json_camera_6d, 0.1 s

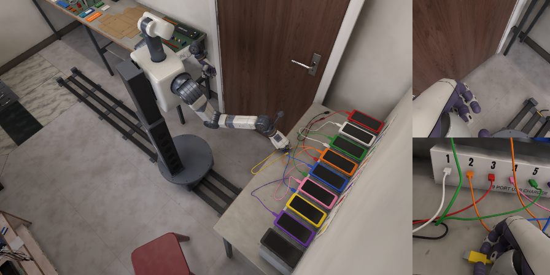R 462 35 1507, 47 26 84, 52 69 -51, 4, tips 18 33 106, 18 60 108, 7 44 70, -10 40 61, -21 40 55. L 16 -394 1762, -6 96 28, -86 9 -51, 14, tips 17 -26 106, 17 -67 108, 7 -43 74, -10 -40 66, -21 -39 60. Base. Camera 2104, -10 -54 -84
{"right": {"position": [0.462, 0.035, 1.507], "rotation": [0.709, -0.679, -0.191, 0.522, 0.687, -0.506], "gripper": 0.004, "thumb": [0.018, 0.033, 0.106], "index": [0.018, 0.060, 0.108], "middle": [0.007, 0.044, 0.070], "ring": [-0.010, 0.040, 0.061], "little": [-0.021, 0.040, 0.055]}, "left": {"position": [0.016, -0.394, 1.762], "rotation": [0.513, 0.269, -0.815, -0.856, 0.091, -0.509], "gripper": 0.014, "thumb": [0.017, -0.026, 0.106], "index": [0.017, -0.067, 0.108], "middle": [0.007, -0.043, 0.074], "ring": [-0.010, -0.040, 0.066], "little": [-0.021, -0.039, 0.060]}, "base": [0.000, 0.000, 0.000]}

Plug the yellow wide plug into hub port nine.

{"right": {"position": [0.460, 0.028, 1.497], "rotation": [0.709, -0.679, -0.192, 0.522, 0.687, -0.505], "gripper": 0.000, "thumb": [0.018, 0.036, 0.105], "index": [0.019, 0.055, 0.106], "middle": [0.007, 0.044, 0.067], "ring": [-0.010, 0.040, 0.058], "little": [-0.021, 0.040, 0.053]}, "left": {"position": [0.016, -0.394, 1.762], "rotation": [0.513, 0.269, -0.815, -0.856, 0.091, -0.509], "gripper": 0.015, "thumb": [0.017, -0.026, 0.107], "index": [0.017, -0.067, 0.108], "middle": [0.007, -0.043, 0.075], "ring": [-0.010, -0.040, 0.066], "little": [-0.021, -0.039, 0.059]}, "base": [0.000, 0.000, 0.000]}
